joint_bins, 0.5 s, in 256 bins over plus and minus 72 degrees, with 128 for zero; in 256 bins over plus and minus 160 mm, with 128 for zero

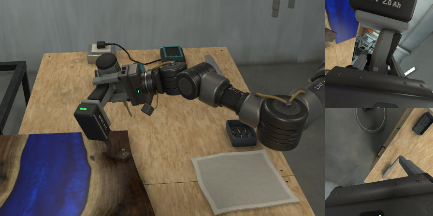R joints 156 -6 -116 96 -41 61 -155, 385 49 340, 0 0 -100, 0 100 0, 110. L joints 132 93 -125 99 -24 -38 24, 561 747 257, 82 53 -23, 5 34 94, 59. Torso joints 776. Camera -240 1454 851, 54 -66 -52, -77 -64 0

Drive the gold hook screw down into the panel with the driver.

128 128 128 128 128 128 128 255 111 140 124 129 179 140 75 114 128
